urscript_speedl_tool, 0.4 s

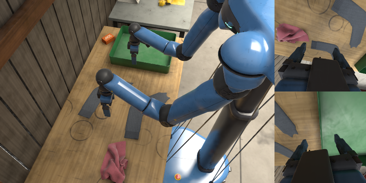R -18 1106 1092, 0 100 0, 13 0 99, 94. L -142 992 640, 0 100 0, 13 0 99, 94. Base. Camera 1222, 0 81 59, 100 0 0

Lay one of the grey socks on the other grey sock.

speedl(in_tool([0.000, 0.000, 0.000, 0.00, 0.00, 0.00]), a=5) # right
rq_move(0) # right
speedl(in_tool([0.000, 0.000, 0.000, 0.00, 0.00, 0.00]), a=5) # left
rq_move(0) # left
set_base([0.089, -0.086, -0.184])
